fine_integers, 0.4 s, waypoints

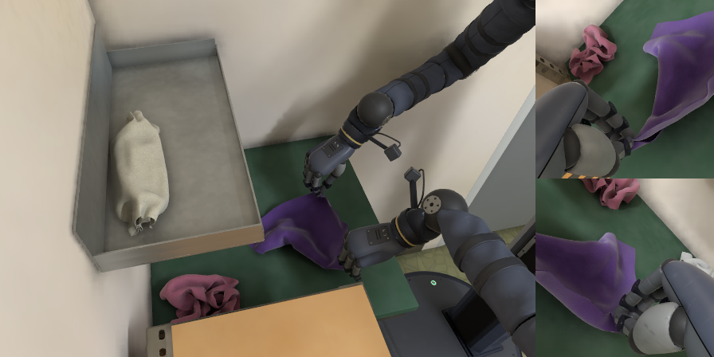R 425 -244 76, 4 1 -100, 99 14 4, 0, tips 16 50 120, 19 58 126, 4 53 124, -13 50 122, -27 52 109. L 429 -46 83, 2 -1 -100, -96 26 -2, 0, tips 13 -49 120, 17 -59 126, 4 -54 125, -12 -50 122, -28 -52 110. Camera 713 286 818, -18 -62 -76, -96 28 -1
42547,-24443,7594,20391,23525,506,0,1625,5015,12010,1889,5838,12585,365,5320,12377,-1258,5028,12198,-2721,5231,10906,42936,-4612,8267,-18972,24889,-292,0,1298,-4918,12016,1733,-5869,12577,379,-5411,12466,-1214,-5017,12157,-2755,-5201,10953

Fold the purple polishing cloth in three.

42320,-24442,8901,20511,23506,454,0,1955,7089,10807,1951,3702,11681,431,4663,12057,-1259,5020,12198,-2711,5273,10907,43377,-4653,9217,-18942,24853,-386,0,1850,-7113,10800,1959,-3754,11647,489,-4587,12033,-1215,-5010,12158,-2748,-5197,10953
